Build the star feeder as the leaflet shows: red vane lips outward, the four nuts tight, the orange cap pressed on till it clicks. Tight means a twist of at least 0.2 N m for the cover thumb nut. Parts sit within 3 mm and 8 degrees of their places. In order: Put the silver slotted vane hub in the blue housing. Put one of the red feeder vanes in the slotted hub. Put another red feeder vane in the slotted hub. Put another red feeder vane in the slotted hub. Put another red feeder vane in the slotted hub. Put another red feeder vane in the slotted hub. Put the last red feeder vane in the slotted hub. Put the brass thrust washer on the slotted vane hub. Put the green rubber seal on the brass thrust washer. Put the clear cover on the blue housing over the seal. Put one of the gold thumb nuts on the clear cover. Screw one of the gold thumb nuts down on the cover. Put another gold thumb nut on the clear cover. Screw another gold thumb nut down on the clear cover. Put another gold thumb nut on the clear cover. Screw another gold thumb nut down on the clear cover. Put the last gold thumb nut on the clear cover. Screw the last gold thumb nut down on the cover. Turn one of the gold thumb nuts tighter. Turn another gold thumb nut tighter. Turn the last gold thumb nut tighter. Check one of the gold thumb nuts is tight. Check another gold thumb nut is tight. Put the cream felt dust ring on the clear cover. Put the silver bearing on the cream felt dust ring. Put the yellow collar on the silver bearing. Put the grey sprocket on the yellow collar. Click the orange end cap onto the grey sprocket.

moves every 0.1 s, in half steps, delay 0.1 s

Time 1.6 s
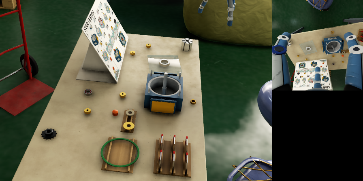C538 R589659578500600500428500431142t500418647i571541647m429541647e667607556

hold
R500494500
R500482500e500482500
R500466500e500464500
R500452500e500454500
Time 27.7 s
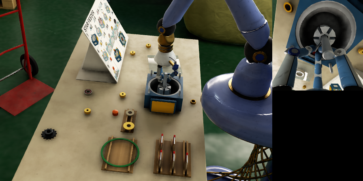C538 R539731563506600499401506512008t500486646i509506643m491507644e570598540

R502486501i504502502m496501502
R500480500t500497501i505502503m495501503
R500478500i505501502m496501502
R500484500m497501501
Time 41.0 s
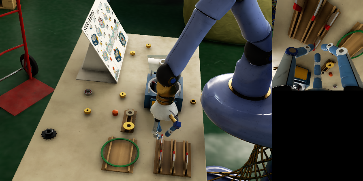C538 R531729478501600499401501511023t500480647i517510647m483509646e573599498

R502538504t500502499i497498498m502499499
R502534501t500507497i491495495m508496496
R500520500t500501500i499500500m501500500
R500508500t500504499i495497498m505497498
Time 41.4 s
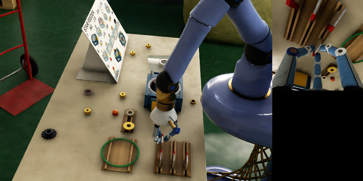C538 R531736479501600500401501512012t500485645i511506644m488507644e569603496

Rt500508497i490494495m510494495
Rt500499501i502501502m498501502
Rt500496502i502501503m494503503
Rt500498501i504502502m496501502
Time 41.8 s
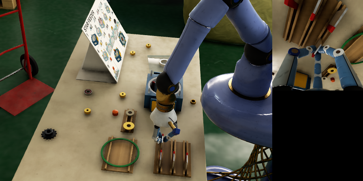C538 R531737479501600500401501512008t500486645i509505644m490506644e568603496

Rt500507497i493496496m507495496
Rt500513494i486492491m516491491
Rt500500501i499499502m501500502
Rt500496502m498500504
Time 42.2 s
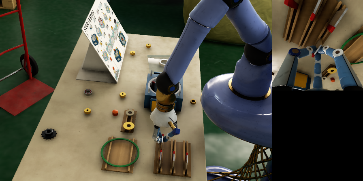C538 R531737479501600500401501512002t500488645i506504643m494505643e568603496

Ri501500503m494503503
Rt500501500i501500500m499500500
Rt500508497i493495495m508495495
Rt500513494i486492491m515491491
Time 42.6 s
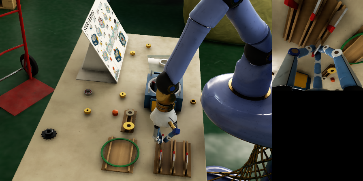C538 R531737479501600500401501512007t500486646i508505646m490506646e568603496

Rt500514492i484490488m517490489
Rt500513493i485491489
hold
hold
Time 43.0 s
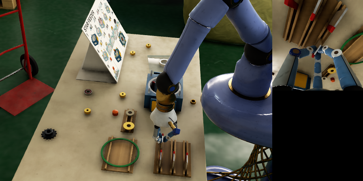C538 R531737479501600500401501512000t500489645i505504644m494504644e568603496

R500474500
R500448506500494500500
R503430527502472501500
R502426552503448500500
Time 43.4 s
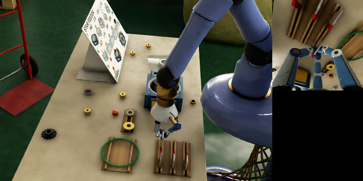C538 R531730480500600500400501508000t500489645i505504644m494504644e571600497

R504434583503424497500
R506446606502408494500
R508462616504400493500
R508476613504398493500
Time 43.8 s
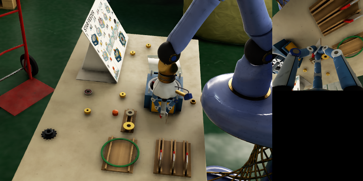C538 R532717498502600501412502453000t500489645i505503644m494504644e579592512

R506486612502398494500
R505494613501398493500
R503500619502396491500
R500506619502398491500
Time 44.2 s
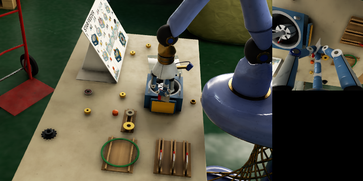C538 R534715521504600504467505406000t500489645i505503644m494504644e583589524

R488510614499410492500
R479514604501424493500
R476518577502444494500
R481520547501466496500
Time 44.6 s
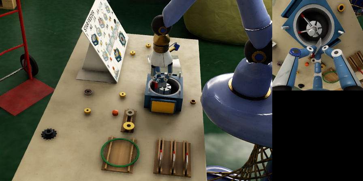C538 R531717544506600507528505404000t500489645i505503644m494504644e580591535

R487514521501484498500
R496506507
hold
hold
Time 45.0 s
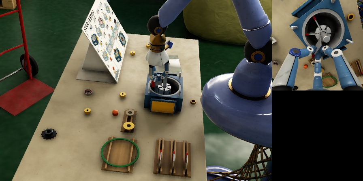C538 R529720548507599508538504408000t500489645i505503644m494504644e576594538

hold
R501502498500498500500
R503504497
R503508497502498501500
R501510498
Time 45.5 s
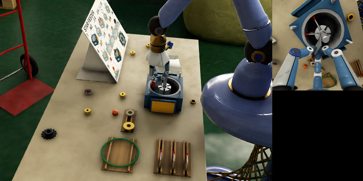C538 R530720548507599508539505408000t500489645i505503644m494504644e576594538

R498510499
R496510499
R496508499499500502500
R500508500497500503500
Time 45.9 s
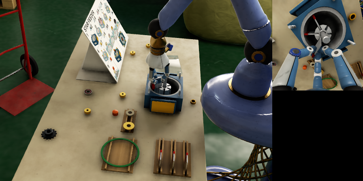C538 R529723547506599508540505408000t500489645i505503644m494504644e574595538

R504510501498500506500
R504510501498500506500
R502506501
R502502501
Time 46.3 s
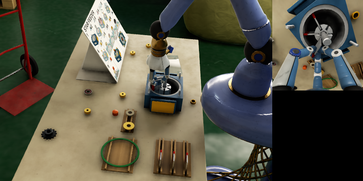C538 R530724548503600507539505408000t500489645i505503644m494504644e575595539

hold
hold
R503512500498500506500
R506524502496498510500
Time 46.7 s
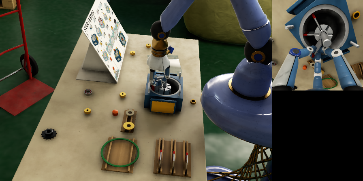C538 R530725548502600506539505408000t500489645i505504644m494504644e575595539

R506530502
R502526501t500509495i488493492m511493493
R498516499t500503499i496498498m504498498
R500504500t500499500i501500500m499500500
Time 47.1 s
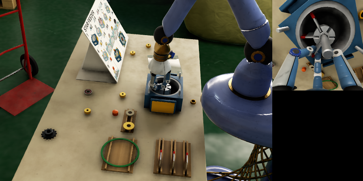C538 R530731548498600505540505408001t500488646i506504645m494504644e572597541

R500498500499500502500t500499500i501501500m499501500
R500498500t500499499i501501499m498501499
Rt500498499i502501499
Rm499500500
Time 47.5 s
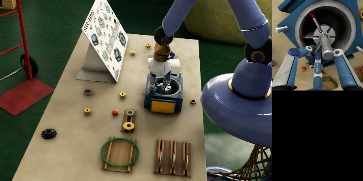C538 R530731548498600504540505408005t500486646i507505645m492505644e572597541

Rt500499500i504502501m497501501
Rt500499501i505502502m496502502
R500498500i505502502m495502502
R500496500i505502502
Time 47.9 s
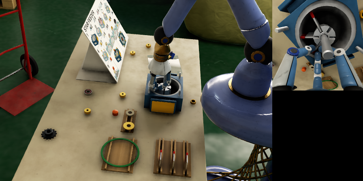C538 R530731548498600504540505408010t500484646i510506645m489507645e572597541

R500490500i505502502m497501501
R502486501
R502480501i501501501
R500478500
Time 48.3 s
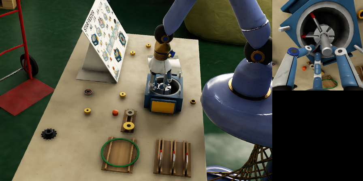C538 R530729548498600504540505408016t500484646i515508647m487508646e574596541

R498484499
hold
hold
hold
R507490477500504500500t500497501i502501500m497502501
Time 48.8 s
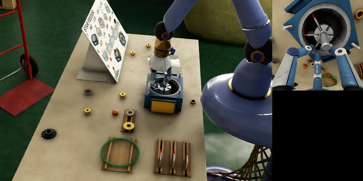C538 R530726548498600504540505408016t500484646i514509647m486508646e576595541

R514482451500512500500
R522478416500532500500t500497500
R528482392497556500500
R531490376496576502500
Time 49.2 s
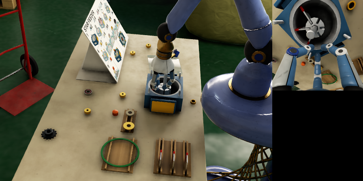C538 R533723538498600505529505405021t500481647i516509647m484509647e579592534

R533496370496590502500m499500500
R532504366496600502500e507496422
R532510366494606500500e503504420
R530516365494608500500
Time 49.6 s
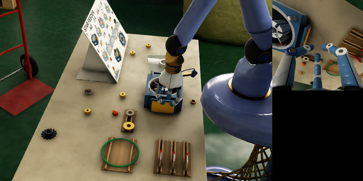C538 R539722512499600504468504405022t500480646i516509647m483509647e582590519

R530520367494608500500
R530520367494606500500
R530516367494600500500
R531510373496588499500
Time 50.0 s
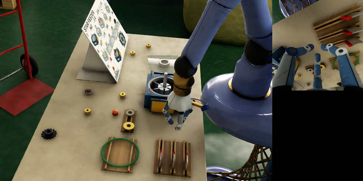C538 R545726484500600502411501455023t500480646i516510647m483509647e583593502

R530506383496572499500
R524508412497550500500
R517512441497530500500
R509510471498514499500
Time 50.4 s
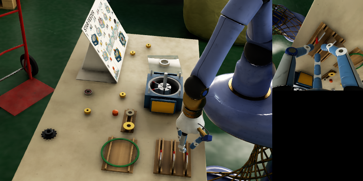C538 R551727460500600501400500506023t500480646i516510647m483509647e587597487

hold
hold
hold
R496514499499500502500
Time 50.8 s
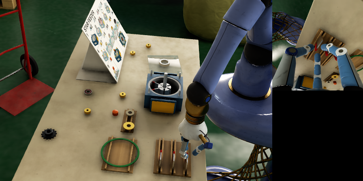C538 R552729457501600500401501512023t500480646i516510647m483509647e587598485

R491530498t500502500i497498499m503498499
R494538498t500501500
R498534499t500506498i491495496m509495496
R500520500t500503500i499499500m502499500
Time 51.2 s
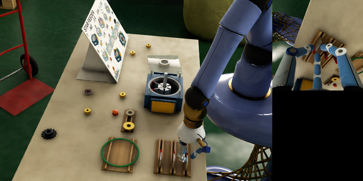C538 R551735456501600500401501512018t500482646i514508646m485508646e583602481

R499508502t500504499i495497498m505497498
Rt500508496i490494494m511494494
Rt500509495i488493493m512493493
Rt500512494i487492492m513492492
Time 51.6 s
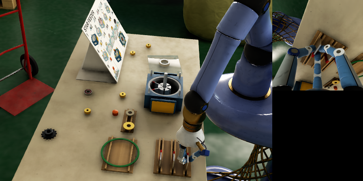C538 R551737457500600500401500512005t500487645i508504643m492505644e582603481

hold
hold
Rm511493493
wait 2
R500472500500502500500
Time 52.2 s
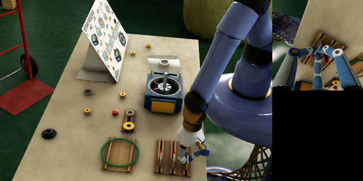C538 R551737457500600500401500512001t500488644i506503643m494504643e582603481

R500446506500510500500
R497428531502538501500
R491424559502568501500
R487434582502592501500
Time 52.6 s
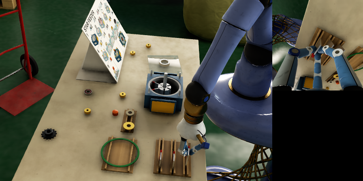C538 R550727459500600500403500524001t500488644i506503643m494504643e588597486

R486452596504602501500
R484468600504608501500
R486478599506610502500e522486524
R487488597505610504500e515490513
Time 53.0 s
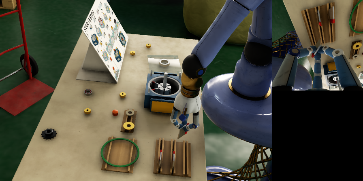C538 R548716477499600501441498581001t500488644i506503643m494504643e595590496

R487494595505608504500
R484500595503610505500
R484504595503610505500
R486506596505610507500
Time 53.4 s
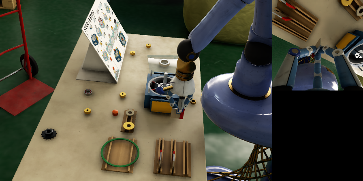C538 R545714497498600504516497599001t500488644i506503643m494504643e597588500

R484508598505608507500
R483508602503608508500
R482508606502608510500
R482508609502602510500
